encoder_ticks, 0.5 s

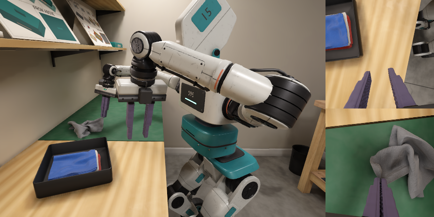R joints 113 63 -105 98 -84 84 -18, 507 -351 83, 20 3 -98, 77 -62 14, 2. L joints 120 48 -91 98 -62 97 -36, 441 190 202, 5 -20 -98, -100 0 -5, 38. Torso joints 224. Base. Camera 559 679 443, -36 -88 -31, -93 37 2
3339,2768,857,3162,1095,3005,1841,2,3409,2593,1011,3162,1338,3147,1636,38,224,0,0,2048

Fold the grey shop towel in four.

3429,2854,911,3329,1069,3091,1857,0,3409,2593,1011,3162,1338,3147,1637,38,224,0,0,2048
